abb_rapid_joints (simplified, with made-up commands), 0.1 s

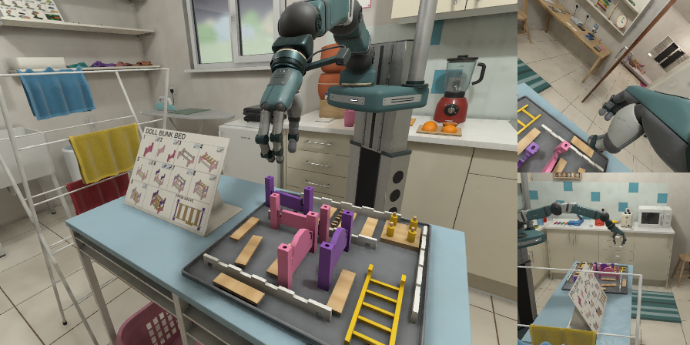R joints -40 65 40 38 5, 651 526 323, -3 4 -100, 81 59 0, 42, tips 15 18 124, 21 75 125, 4 76 125. Torso joints 812. Base. Camera 850 930 462, -32 -87 -37, -93 36 -4
MoveAbsJ [-40.4,65.1,39.5,38.3,5.4], v10, fine, tool0;
g_MoveTo 42.1;
Set_thumb [15.1,18.5,124.2];
Set_index [21.1,75.4,125.2];
Set_middle [4.1,75.7,125.2];
Set_torso [811.8];
Set_base [0.0,0.0,0.0];

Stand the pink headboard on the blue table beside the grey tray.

MoveAbsJ [-40.4,64.5,39.6,38.9,5.4], v200, fine, tool0;
g_MoveTo 42.0;
Set_thumb [15.3,18.6,124.3];
Set_index [21.1,75.6,125.2];
Set_middle [4.2,75.9,125.3];
Set_torso [785.0];
